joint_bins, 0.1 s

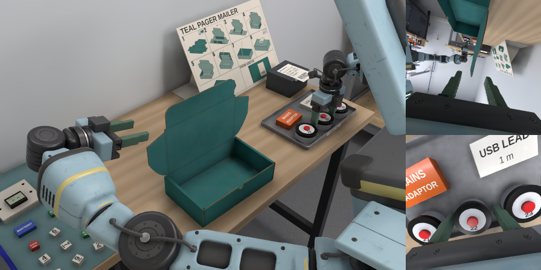R joints 106 65 -96 96 -94 80 -143, 485 -412 20, -1 -1 -100, -10 -100 1, 83. L joints 102 35 -63 41 145 -94 98, 624 234 255, -9 -96 -25, 100 -9 -2, 50. Torso joints 450. Base. Camera 0 658 824, 55 -56 -62, -71 -70 1

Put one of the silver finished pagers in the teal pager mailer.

128 128 128 128 128 129 128 146 128 128 128 128 128 128 128 117 128 128 128 128
